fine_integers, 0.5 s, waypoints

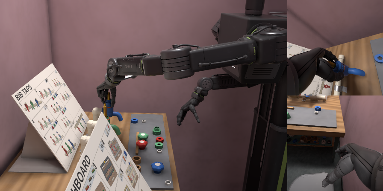R 207 -198 -25, -3 54 -84, 84 -44 -31, 81, tips 13 -10 103, 18 89 104, 3 90 105, -11 90 102, -24 88 86. L 586 -88 120, 0 3 -100, -54 84 2, 36, tips 15 -15 104, 20 -64 106, 4 -63 104, -8 -34 48, -18 -34 44. Camera 573 1100 570, -10 -94 -33, -99 10 3
20725,-19757,-2466,-22853,-12565,-3338,8060,1255,-1038,10328,1774,8900,10427,331,8963,10528,-1054,8991,10217,-2367,8785,8576,58578,-8771,12045,-8742,30093,403,3587,1532,-1515,10441,2005,-6422,10582,432,-6301,10447,-769,-3447,4829,-1827,-3397,4353

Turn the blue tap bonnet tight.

20730,-19813,-2475,-22866,-12574,-3343,8060,1252,-1034,10329,1776,8898,10427,330,8962,10528,-1056,8990,10218,-2368,8784,8576,58533,-8878,12155,-24473,19733,23,2946,1237,-1884,10494,2011,-5707,10582,534,-6366,10569,-869,-3347,5529,-1727,-3297,5054
